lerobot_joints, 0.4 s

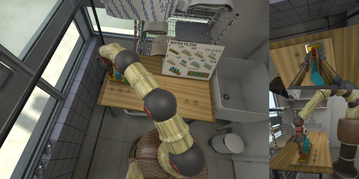R joints -35 60 21 49 0 48 140, 664 443 110, 1 1 -100, 96 -27 1, 13. Torso joints 400. Base. Camera 45 203 1069, 44 2 -90, 5 -100 0
{"j1.pos": -34.9, "j2.pos": 60.4, "j3.pos": 21.0, "j4.pos": 49.4, "j5.pos": 0.1, "j6.pos": 48.1, "j7.pos": 140.4, "grip.pos": 10, "t1.pos": 399.6, "forward.pos": 0.0, "left.pos": 0.0, "turn_left.pos": 0.0}

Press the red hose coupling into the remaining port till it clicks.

{"j1.pos": -34.9, "j2.pos": 60.7, "j3.pos": 20.8, "j4.pos": 49.2, "j5.pos": 0.2, "j6.pos": 48.5, "j7.pos": 140.3, "grip.pos": 18, "t1.pos": 399.6, "forward.pos": 0.1, "left.pos": 0.0, "turn_left.pos": 0.0}
